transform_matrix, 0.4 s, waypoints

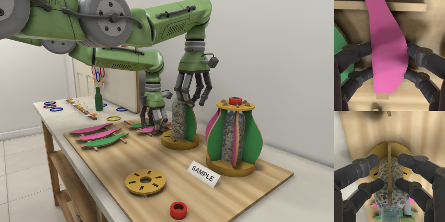R 568 -206 916, 0 0 -100, -97 23 0, 22, tips 18 -20 146, 18 18 146, -18 15 146, -18 -15 146. L 587 -10 774, 0 0 -100, -18 -98 0, 38, tips 19 27 146, 18 -27 146, -18 -27 146, -18 27 146. Base. Camera 35 -583 1066, 71 65 -27, 67 -74 1
right matrix: -0.230 -0.973 0.003 0.568 -0.973 0.230 0.000 -0.206 -0.001 -0.002 -1.000 0.916; gripper: 0.022; thumb: 0.018 -0.020 0.146; index: 0.018 0.018 0.146; middle: -0.018 0.015 0.146; ring: -0.018 -0.015 0.146
left matrix: 0.984 -0.176 -0.001 0.587 -0.176 -0.984 0.002 -0.010 -0.001 -0.002 -1.000 0.774; gripper: 0.038; thumb: 0.019 0.027 0.146; index: 0.018 -0.027 0.146; middle: -0.018 -0.027 0.146; ring: -0.018 0.027 0.146
base: 0.000 0.000 0.000

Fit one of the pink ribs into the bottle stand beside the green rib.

right matrix: -0.230 -0.973 0.003 0.569 -0.973 0.230 0.000 -0.206 -0.001 -0.002 -1.000 0.921; gripper: 0.024; thumb: 0.018 -0.020 0.147; index: 0.018 0.020 0.147; middle: -0.018 0.020 0.147; ring: -0.018 -0.021 0.147
left matrix: 0.984 -0.176 -0.001 0.588 -0.176 -0.984 0.002 -0.009 -0.001 -0.002 -1.000 0.781; gripper: 0.023; thumb: 0.018 0.002 0.137; index: 0.018 0.009 0.130; middle: -0.018 0.010 0.130; ring: -0.018 -0.009 0.130
